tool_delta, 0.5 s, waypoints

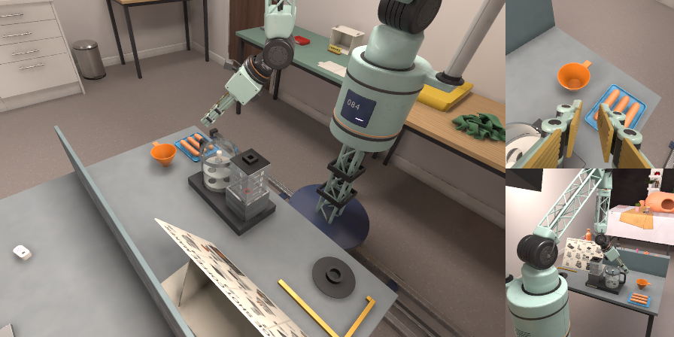R -109 539 837, -60 79 15, 25 1 97, 25. Camera 767, 5 68 74, 100 -7 0

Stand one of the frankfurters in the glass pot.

R514616623463504544500
